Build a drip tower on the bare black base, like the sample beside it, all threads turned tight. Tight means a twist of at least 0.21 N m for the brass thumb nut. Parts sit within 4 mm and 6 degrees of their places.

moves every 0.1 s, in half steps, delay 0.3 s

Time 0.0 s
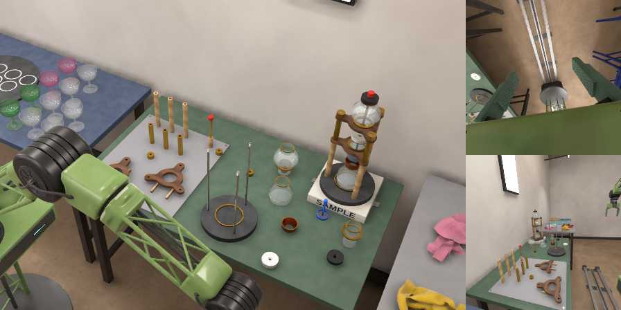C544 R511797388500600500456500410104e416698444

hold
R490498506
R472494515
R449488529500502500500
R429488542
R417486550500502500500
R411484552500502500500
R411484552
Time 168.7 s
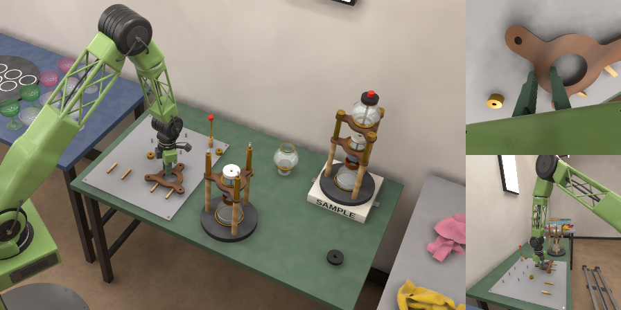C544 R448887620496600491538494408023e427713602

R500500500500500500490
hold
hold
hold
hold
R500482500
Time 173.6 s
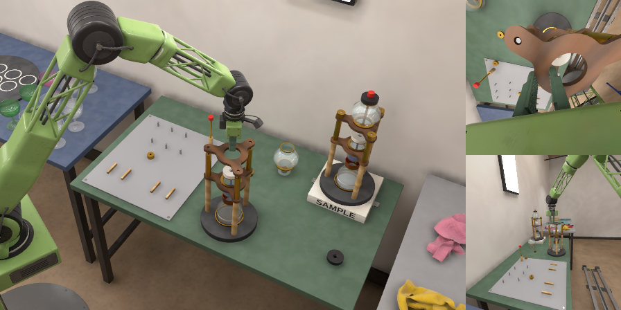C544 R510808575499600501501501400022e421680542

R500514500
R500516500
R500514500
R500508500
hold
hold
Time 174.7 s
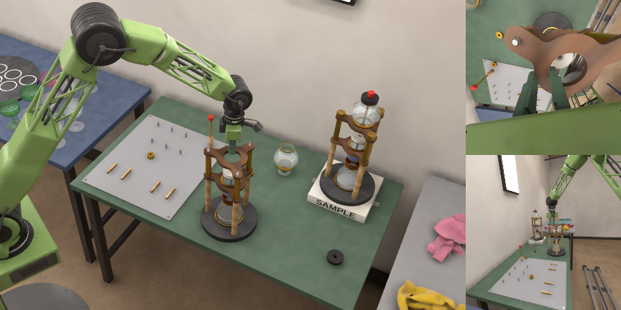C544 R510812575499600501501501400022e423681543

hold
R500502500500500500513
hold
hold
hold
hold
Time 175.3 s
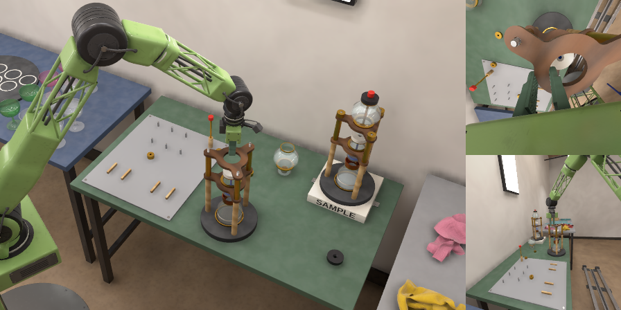C544 R510813575499600500501500400029e423681543

hold
R500478500
R498456500500498500516
R492438504500492498500
R486442512500486500500
R471466525500478500500
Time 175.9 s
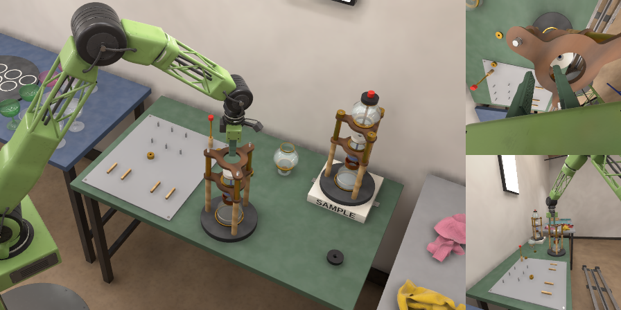C544 R511810575499600500501500400035e422681543

R459502537500472500500
R445536549500468500500
R437558550500468500500
R435570554500466500500
R433572554500466500500
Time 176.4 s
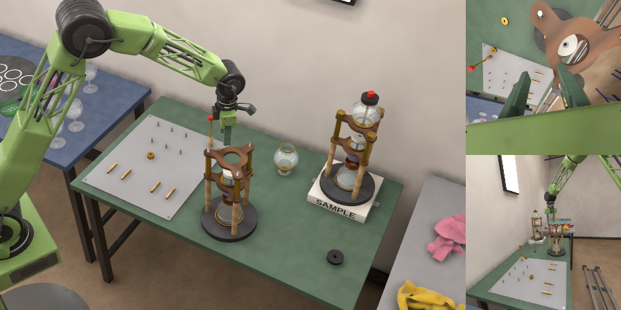C544 R503803582500600500520500402051e414676544

R433570554500466500500
R435570554500466500500
R435570554500466502500
R433570554500466502500
R435568554502466500500
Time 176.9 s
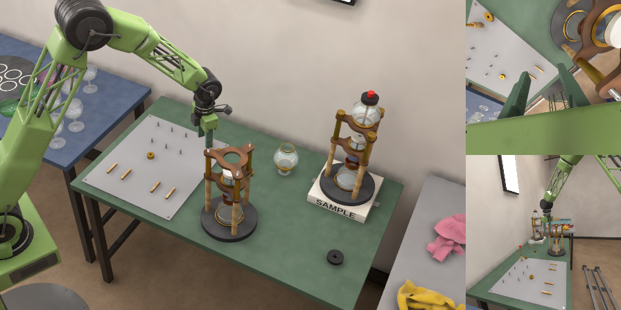C544 R485821596500600500550500413051e412678554

R435570554502466500500
R433570554500466500500
R433570554500466500500
R435570554500466500500
R435570554500466500500
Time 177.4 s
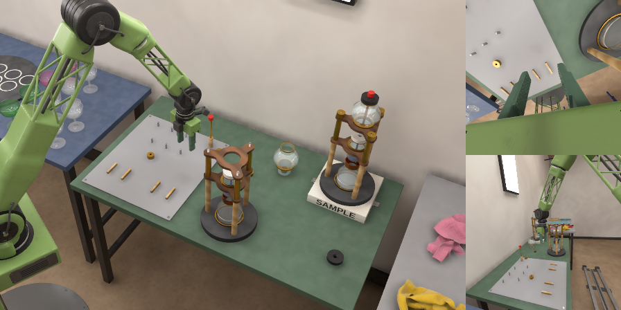C544 R467840611500600500575500433051e412683568

R435570556502466500500
R435570554502466500500
R435568552500466500500
R435570554500466500500
R435568552500466500500
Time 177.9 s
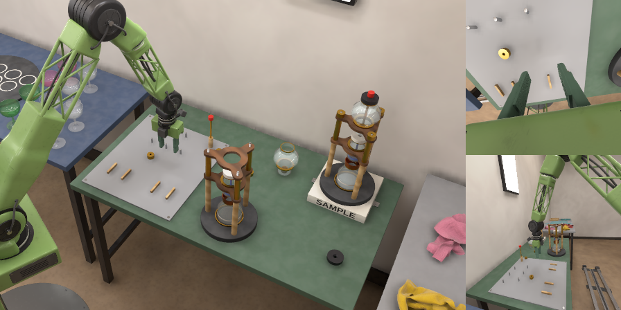C544 R450859626500600500592500460051e412692587

R439564550500468500500
R451552541500476500500
R467534527502484502500
R484518514502492502500
hold
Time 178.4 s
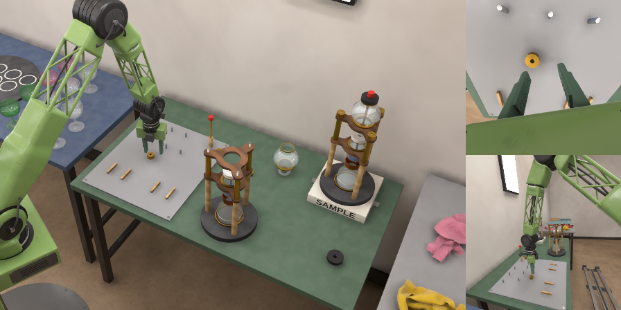C544 R433877640501600500600499490051e409704608

hold
R502498498500500500500
hold
R500500500
hold
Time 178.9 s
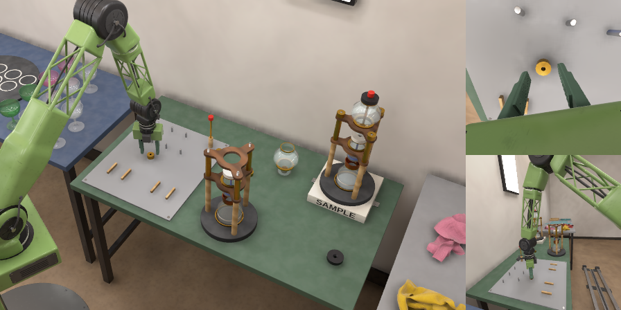C544 R430881642500600500600500495051e408708613

hold
R500516502500498500488
R500532504
R500538502
R500526500
R500514500
hold
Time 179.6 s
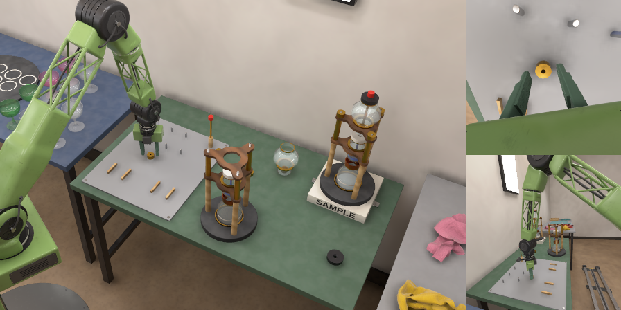C544 R430884643500600500600500496042e409711615

hold
R500500500500500500481
hold
hold
hold
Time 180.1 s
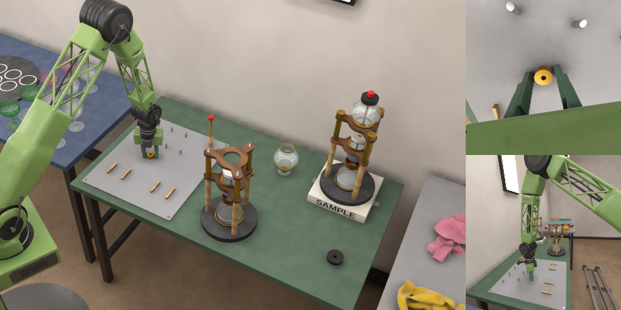C544 R430888643500600500600500496039e411713617

hold
hold
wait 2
R500480500
R502458498500498500500
R512438484500490500500
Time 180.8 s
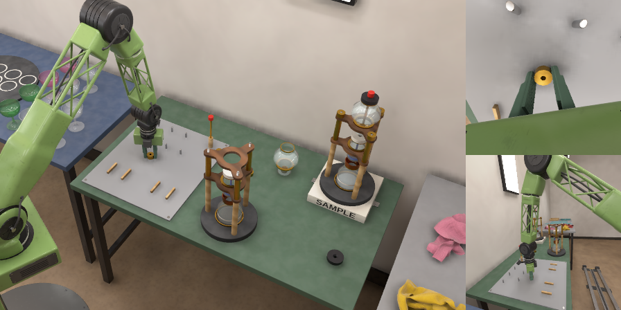C544 R430888643500600500600500496029e411714617

R525428473500480500500
R535426457500472500500
R543432449498466500500
R547438445498462500500
R545436445500462500500
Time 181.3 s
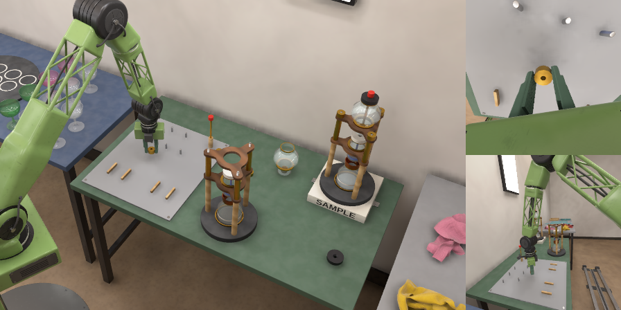C544 R432876640500600500600500504029e408704608

R545436443500462500500
R547436443500462500500
R547438445498462500500
R545436445498462500500
R545436445500460500500
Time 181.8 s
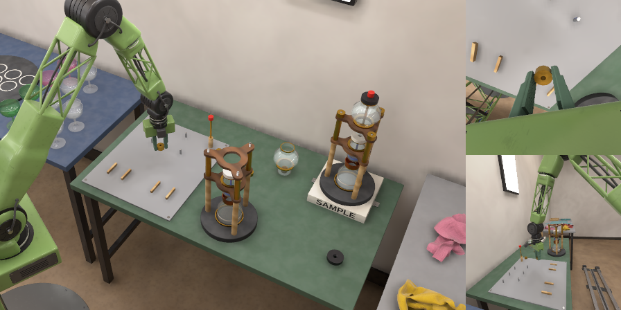C544 R444858625500600500593500537029e409691589

R547436443500462500500
R547438445500462500500
R545438447500462500500
R545436445500462498500
R547436445498462498500
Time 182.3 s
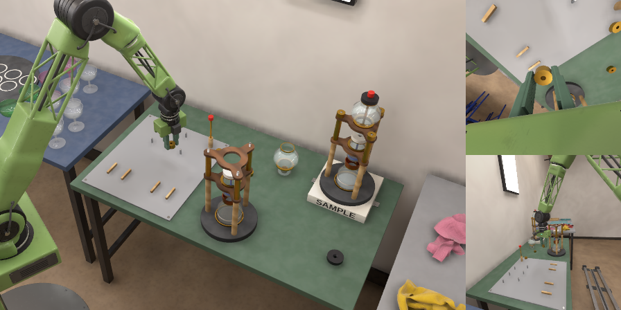C544 R457841610500600500573500568029e407681571

R545436443498462500500
R545436445500462500500
R545438445500462500500
R547436445500462500500
R547438445500462500500
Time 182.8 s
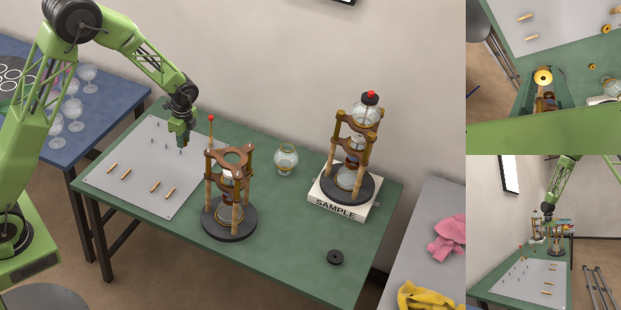C544 R469824595500600500544500590029e404674555

R545438445500462500500
R541444451498464500500
R535454457498470500500
R525478473500480498500
R514500484500490498500
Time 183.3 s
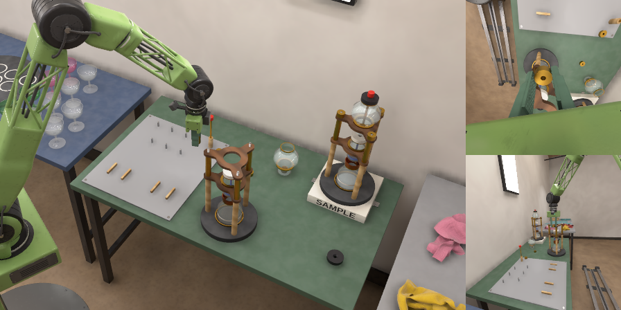C544 R482807580500600501510499599029e401669543

R506508494500496500500
hold
R500500500
hold
hold
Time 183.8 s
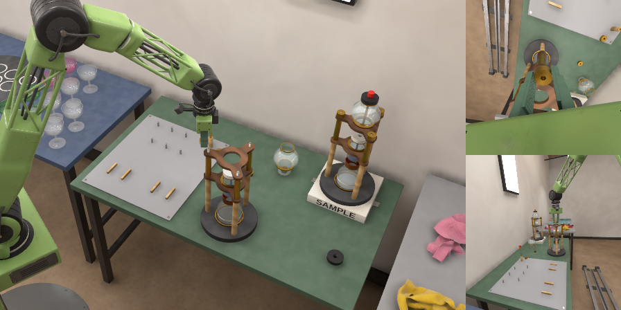C544 R487802573500600500493500600029e402669539

hold
hold
R512500494
R520502489
R518512490
R510518496
